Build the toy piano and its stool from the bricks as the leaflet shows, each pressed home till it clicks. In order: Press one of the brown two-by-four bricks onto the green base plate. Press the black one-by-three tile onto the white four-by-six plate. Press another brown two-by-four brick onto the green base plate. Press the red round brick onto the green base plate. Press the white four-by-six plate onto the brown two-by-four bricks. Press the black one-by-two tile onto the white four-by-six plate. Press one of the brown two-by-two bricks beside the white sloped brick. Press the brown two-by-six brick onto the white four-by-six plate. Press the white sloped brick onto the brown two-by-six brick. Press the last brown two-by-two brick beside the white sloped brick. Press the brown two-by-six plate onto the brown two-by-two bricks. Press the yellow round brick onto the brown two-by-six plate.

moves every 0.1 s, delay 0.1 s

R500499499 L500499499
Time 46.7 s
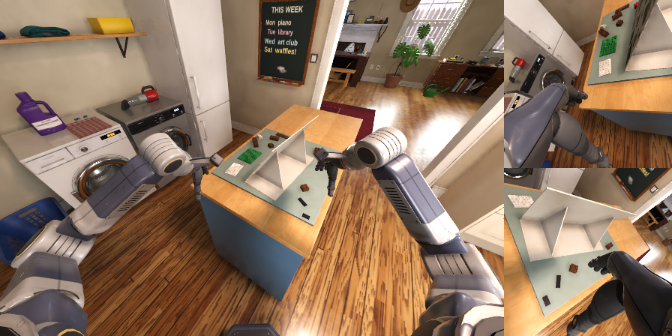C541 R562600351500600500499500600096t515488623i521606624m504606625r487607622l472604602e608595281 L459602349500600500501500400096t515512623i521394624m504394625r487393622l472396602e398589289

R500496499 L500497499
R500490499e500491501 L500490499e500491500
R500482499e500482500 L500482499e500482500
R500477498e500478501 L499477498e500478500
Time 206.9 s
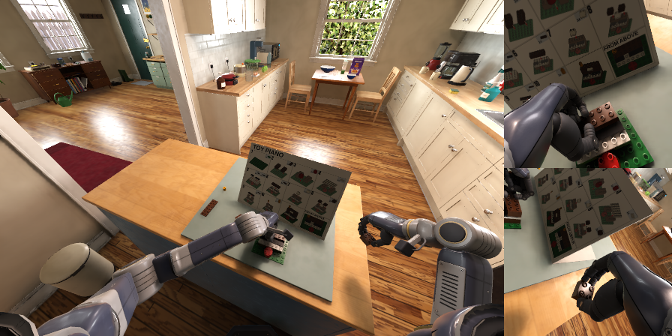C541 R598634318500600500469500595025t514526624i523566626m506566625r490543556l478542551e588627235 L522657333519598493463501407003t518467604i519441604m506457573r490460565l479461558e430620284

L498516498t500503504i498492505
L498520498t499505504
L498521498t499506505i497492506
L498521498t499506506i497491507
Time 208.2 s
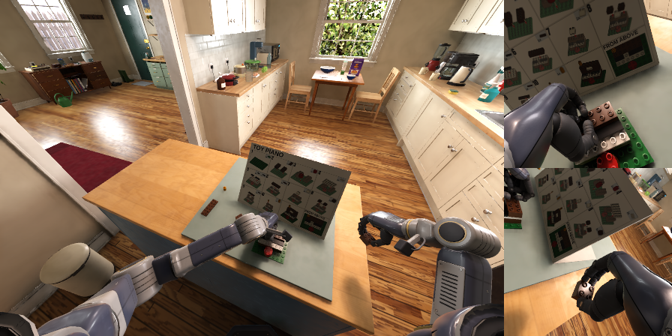C541 R598634318500600500469500595025t514526624i523566626m506566625r490543556l478542551e588627236 L522658333519598493463501407000t518464603i519441605m506456568r490460561l479460555e430620283

L496476499t499508503i499493503m500501503r500500502l500500502e498491511
L493473499t499510503i498490502m500501504l500500502
L491476500t499509503r500500502
L494486501t499505500i499495500m500499503r500500502l500500502
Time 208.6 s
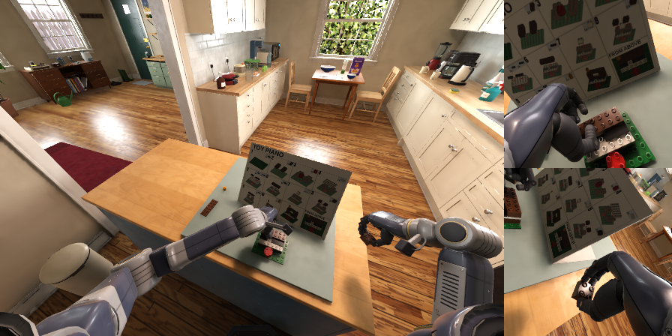C541 R598633317500600500469500595025t514526624i523566626m506566625r490543556l478542551e588627235 L520647334519598493463500407013t517473607i517432608m506458572r490460563l479460557e428617287

Li500498500r500500502
L499500500m500499502r500500502l500500502
Lr500500502
hold
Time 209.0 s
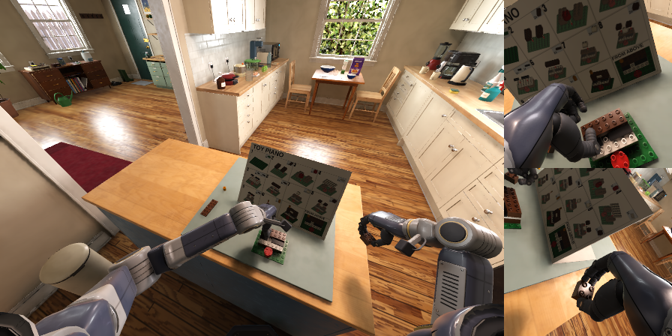C541 R598634317500600500469500595025t514526624i523566626m506566625r490543556l478542551e588627235 L519647334519598493463500407017t517475606i517430607m506456574r490460566l478460559e428617287

Lt501502504i499496506
Lt501512514i498485515
Lt500524517i498473516l500501500
Lt498532512i499470509
Lt499524504
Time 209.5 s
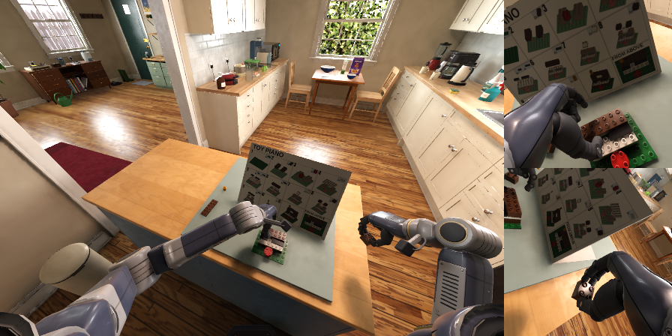C541 R598634317500600500469500595025t514526624i523566626m506566625r490543556l478542551e588627235 L519647334519598493463500407054t517498624i515403625m506456574r490460566l478461559e428617287

Lt499512500
Lt499505499l501500501
hold
hold
L486501499501504502500t499494501i500511502
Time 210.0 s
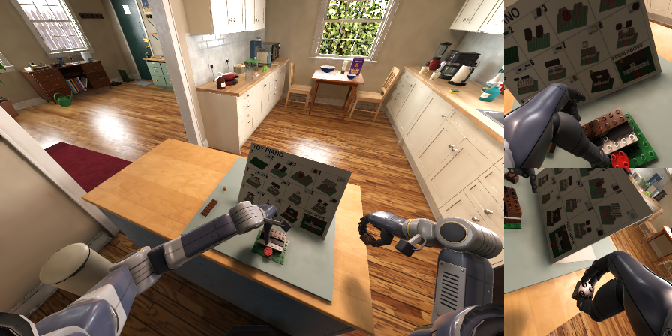C541 R598634317500600500469500595025t514526624i523566626m506566625r490543556l478542551e588627235 L519647334519598493463500407071t515512623i515395624m506456574r490460566l479461560e428617287

L471503498501509503500t500485502i500517502
L459504497502512503500t500485501i500515501e467498482
L453504497502514504500t500488500i500511500
L451505498502514504500t500491500i500510500
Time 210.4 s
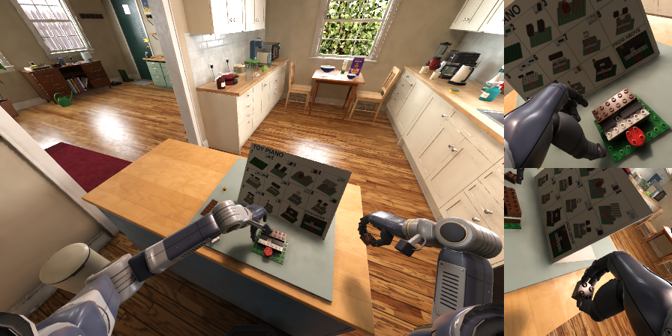C541 R598634317500600500469500595025t514526624i523566626m506566625r490543556l478542551e588627235 L503648333512599493448500415047t515496625i515413626m506456574r490460566l479461560e415616279

L451506498502515504500t500488500i500511500
L452506497503515504500t500495500i500503500e465486478
L452505497504515504500t501481498i502516498m500500498r500499498l500500498
L451505497503515504500t500498500i500502500m499500500r499500500l500500499
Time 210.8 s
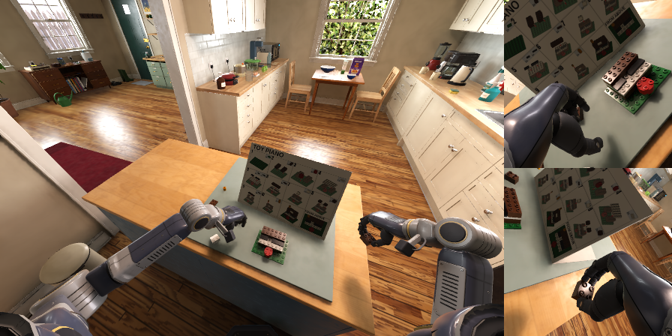C541 R598634317500600500469500595025t514526624i523566626m506566625r490543556l478542551e588627235 L482651333505600496430501429030t515485625i515423625m506456574r490460566l479461560e400611268

L453505497503514504500t500498500m500500501
L462504497503511503500m500500501r500500501l500500501
L473503498502509502500
L486501499
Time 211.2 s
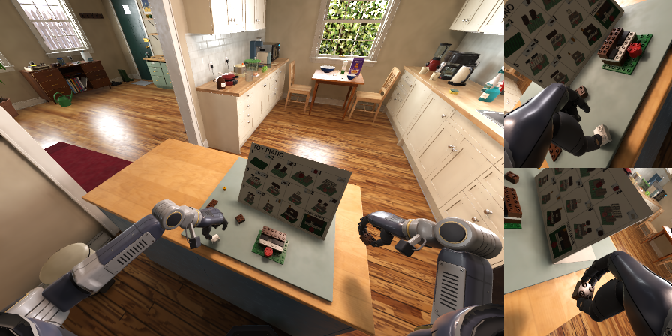C541 R598634318500600500469500595025t514526624i523566626m506566625r490543556l478542551e588627235 L465653332500600500419501442028t515483625i515424626m506456574r490460566l479461559e392606260

L496500499
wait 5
L500500499
hold
hold
hold
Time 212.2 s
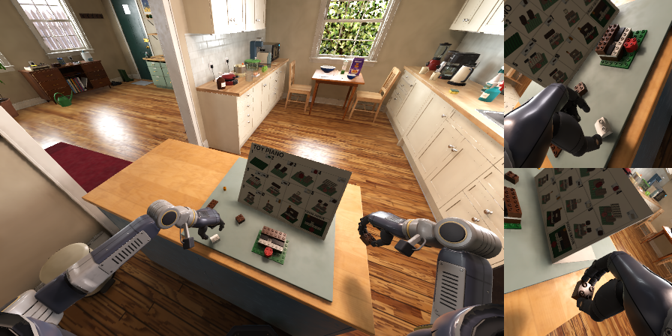C541 R598634318500600500469500595025t514526624i523566626m506566625r490543556l478542551e588627235 L464653332500600500418500443028t515483625i515424626m506456574r490460566l479461560e391606260

L500508499
L500516499
L500517499e502504499
L500515499
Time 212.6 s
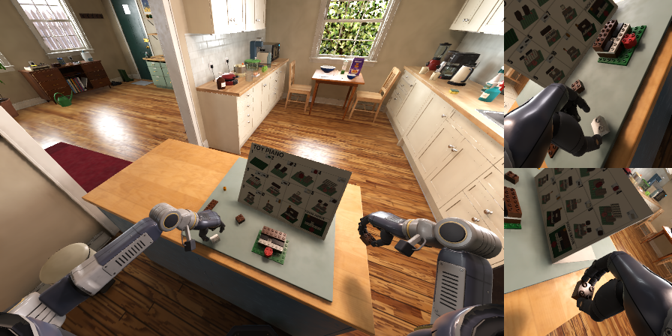C541 R598634318500600500469500595025t514526624i523566626m506566625r490543556l478542551e588627235 L464659332500600500418500443028t515483625i515423626m506456574r490460566l479461560e392608259

L500514499
L500512499
L499507499
hold
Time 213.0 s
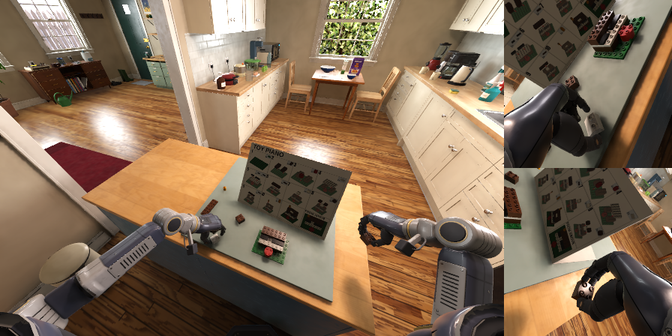C541 R598633318500600500469500595025t514526624i523566626m506566625r490543556l478542551e588627235 L464664332500600500418500443028t515483625i515423626m506456574r490460566l479461560e393609258

hold
Lt500494500i500505500
Li500506500
Lt500494500i500506500
Lt500495500i500506500
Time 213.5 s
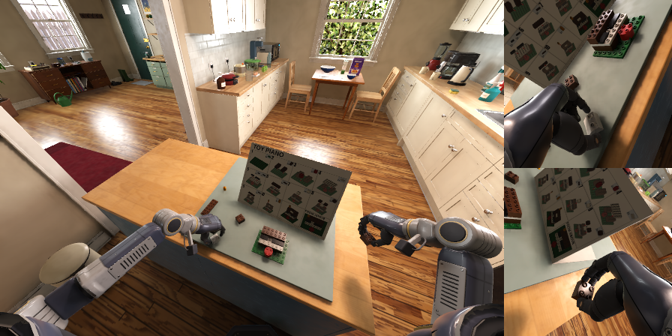C541 R598633318500600500469500595025t514526624i523566626m506566625r490543556l478542551e588627235 L464664332500600500418500443021t515478625i515428626m506457574r490460566l479461560e393609258

L500500499t500496500i500506500
Lt500496500i500506500
Lt500496499i500505499
Lt501488497i502513496m500500498r500500498l500500498
Lt501480494i503520493m500500497r500500497l501500497
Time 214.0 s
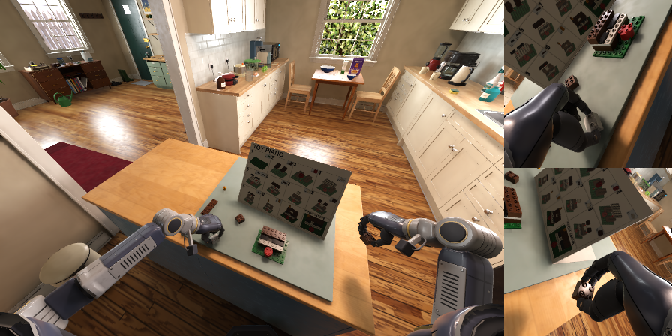C541 R598633318500600500469500595025t514526624i523566626m506566625r490543556l478542551e588627235 L464664332500600500418500443016t515475625i515432626m506457574r490460566l479461560e393609258

Lt502478493i503521493m500500497
L500498499t502477493i503521493m500500497r500500497l501499497
L500488499m500500497r500500497
L500478499t502478493m500500497l500500498
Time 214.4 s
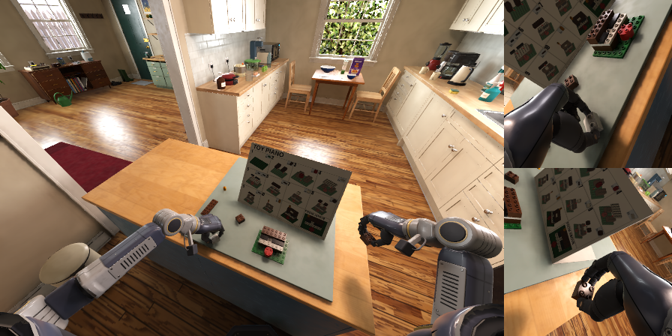C541 R598633318500600500469500595025t514526624i523566626m506566625r490543556l478542551e588627235 L464663332500600500418500443014t515474624i515433625m506456570r490460562l479460556e393609258

L500472499m500500497r500500497l500500498
L500472499
L499482499m500500497r500499497l500499498
L500494499
